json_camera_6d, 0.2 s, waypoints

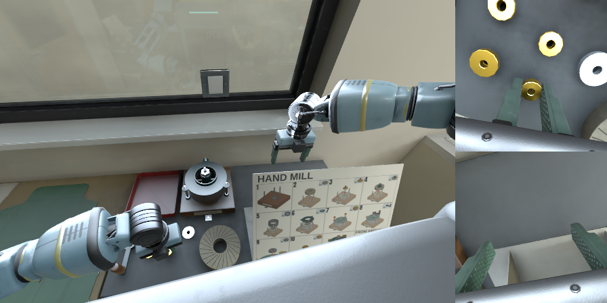R 217 28 641, 1 72 70, 100 -7 6, 97. L -186 311 556, 0 70 71, 94 -25 24, 23. Base. Head -12 45. Camera 1434, 0 -71 -71
{"right": {"position": [0.217, 0.028, 0.641], "rotation": [-0.092, -0.694, 0.714, 0.996, -0.073, 0.057], "gripper": 0.097}, "left": {"position": [-0.186, 0.311, 0.556], "rotation": [-0.350, -0.667, 0.658, 0.937, -0.250, 0.245], "gripper": 0.023}, "base": [0.000, 0.000, 0.000], "head": [-0.210, 0.785]}

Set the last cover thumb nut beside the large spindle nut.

{"right": {"position": [0.218, 0.029, 0.641], "rotation": [-0.092, -0.693, 0.715, 0.996, -0.073, 0.057], "gripper": 0.096}, "left": {"position": [-0.185, 0.318, 0.563], "rotation": [-0.351, -0.666, 0.659, 0.936, -0.252, 0.245], "gripper": 0.014}, "base": [-0.001, 0.000, 0.000], "head": [-0.208, 0.785]}
